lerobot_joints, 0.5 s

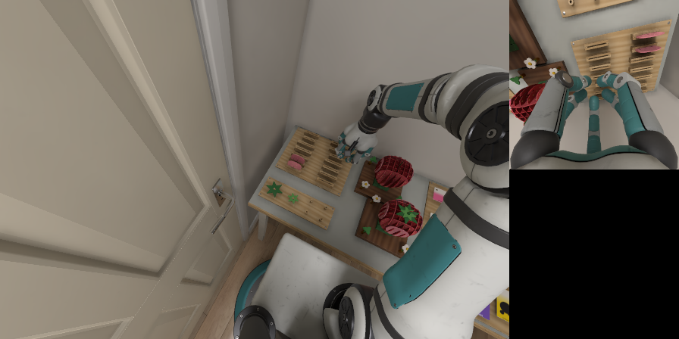R joints -15 21 110 2 47 -10, 540 136 190, 1 2 -100, 91 42 2, 26, tips 0 -21 147, 19 -6 147, 12 17 146, -12 17 147, -19 -6 146. Torso joints 710. Base. Camera 0 220 831, 44 24 -87, 48 -88 0
{"j1.pos": -15.2, "j2.pos": 21.5, "j3.pos": 110.5, "j4.pos": 1.6, "j5.pos": 47.0, "j6.pos": -10.5, "grip.pos": 17, "thumb_x.pos": 0.0, "thumb_y.pos": -20.7, "thumb_z.pos": 146.5, "index_x.pos": 19.5, "index_y.pos": -6.0, "index_z.pos": 146.8, "middle_x.pos": 12.3, "middle_y.pos": 17.2, "middle_z.pos": 146.4, "ring_x.pos": -12.5, "ring_y.pos": 17.2, "ring_z.pos": 146.6, "little_x.pos": -19.3, "little_y.pos": -6.1, "little_z.pos": 146.4, "t1.pos": 710.1, "forward.pos": 0.0, "left.pos": 0.0, "turn_left.pos": 0.0}

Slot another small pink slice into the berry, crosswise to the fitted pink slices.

{"j1.pos": -29.3, "j2.pos": 27.8, "j3.pos": 107.1, "j4.pos": 0.0, "j5.pos": 44.8, "j6.pos": 24.8, "grip.pos": 16, "thumb_x.pos": 0.0, "thumb_y.pos": -20.8, "thumb_z.pos": 146.5, "index_x.pos": 19.3, "index_y.pos": -5.9, "index_z.pos": 146.0, "middle_x.pos": 12.2, "middle_y.pos": 16.9, "middle_z.pos": 146.3, "ring_x.pos": -12.8, "ring_y.pos": 16.7, "ring_z.pos": 146.4, "little_x.pos": -19.3, "little_y.pos": -6.2, "little_z.pos": 146.3, "t1.pos": 710.1, "forward.pos": 0.0, "left.pos": 0.0, "turn_left.pos": 0.0}
